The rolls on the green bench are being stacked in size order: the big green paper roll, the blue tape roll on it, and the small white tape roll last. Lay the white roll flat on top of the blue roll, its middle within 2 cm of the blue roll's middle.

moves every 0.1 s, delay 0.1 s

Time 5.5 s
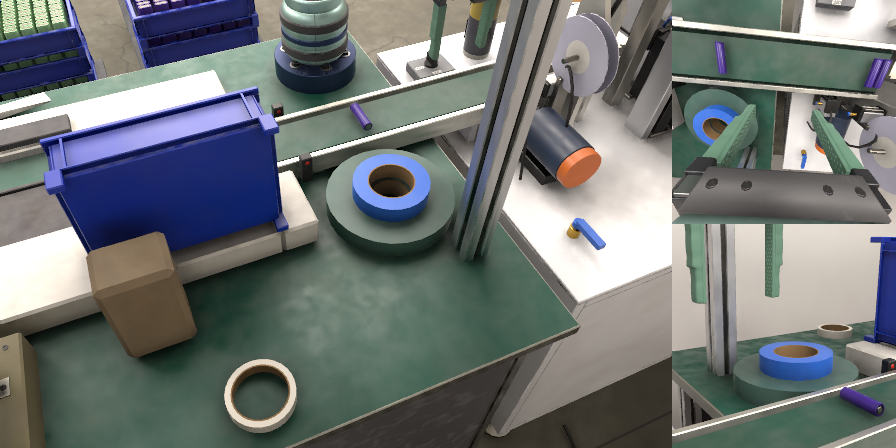C550 R553642462500600500593500538080

hold
R497501495499501499500
R493503486498503498500
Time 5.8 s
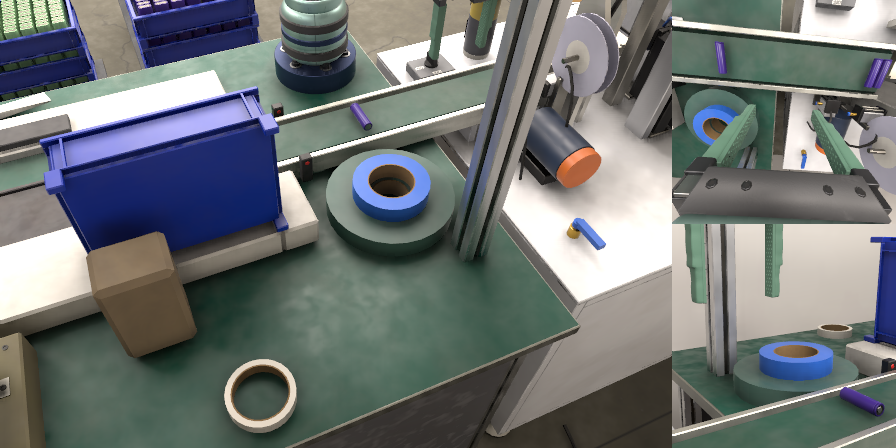C550 R553642462500600500593500538080

R488507474496506496500
R485510462494509495500
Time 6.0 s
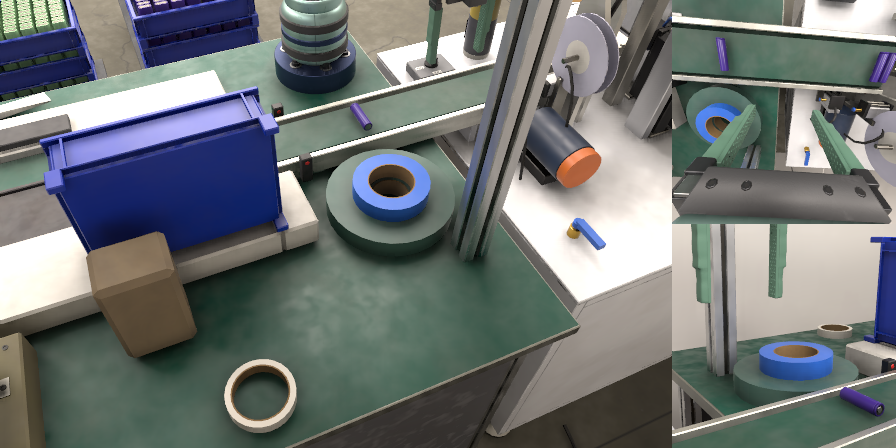C550 R551642458502600498594499535080

R485511453493509494500
R488513448492507494500
